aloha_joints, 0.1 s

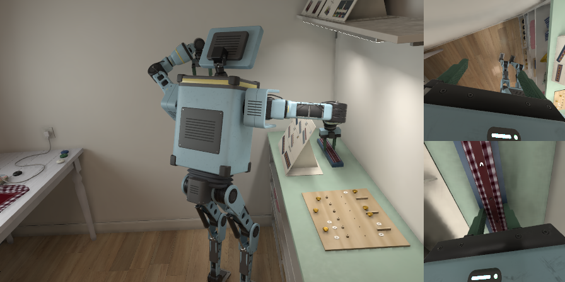R joints 93 60 -94 84 -96 71 -4, 503 -425 834, 0 0 -100, 50 -86 0, 38. L joints 148 62 -92 107 118 -115 51, 379 338 1249, 0 0 -100, 0 -100 0, 110. Torso joints 462. Base. Camera -1319 -931 1670, 75 55 -37, 56 -82 -10
[2.590, 1.082, -1.601, 1.865, 2.065, -2.008, 0.887, 1.00, 1.629, 1.042, -1.641, 1.467, -1.682, 1.246, -0.078, 0.35, 0.462, 0.000, 0.000, 0.000]

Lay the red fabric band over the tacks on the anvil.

[2.590, 1.082, -1.601, 1.865, 2.065, -2.008, 0.887, 1.00, 1.629, 1.042, -1.641, 1.467, -1.683, 1.247, -0.078, 0.33, 0.462, 0.000, 0.000, 0.000]
